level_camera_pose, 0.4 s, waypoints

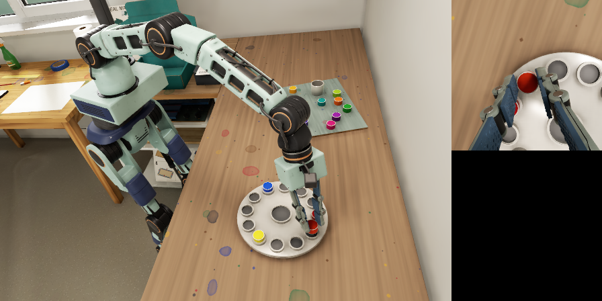R 101 665 441, 12 95 -28, -92 0 -38, 28. Base. Camera 745, -11 67 73, 99 17 0
R525666360512595472408500462028 B500500500

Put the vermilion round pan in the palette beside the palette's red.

R525668361512595472408500462019
